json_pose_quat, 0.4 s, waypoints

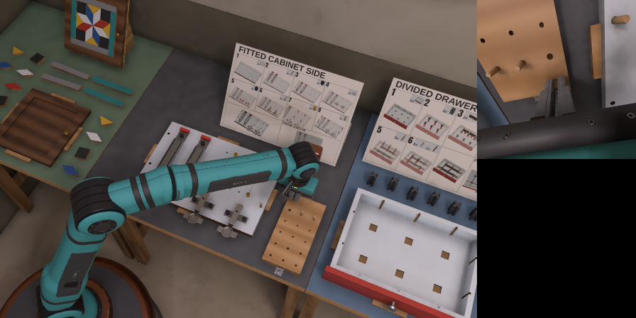R 473 -694 36, 0 0 -100, 20 98 0, 6. Camera -249 -678 1425, 51 11 -85, 21 -98 -1
{"arm": {"position": [0.473, -0.694, 0.036], "rotation": [0.001, 0.103, 0.995, -0.001], "gripper": 0.006}}

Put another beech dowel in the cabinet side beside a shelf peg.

{"arm": {"position": [0.480, -0.687, 0.066], "gripper": 0.000}}
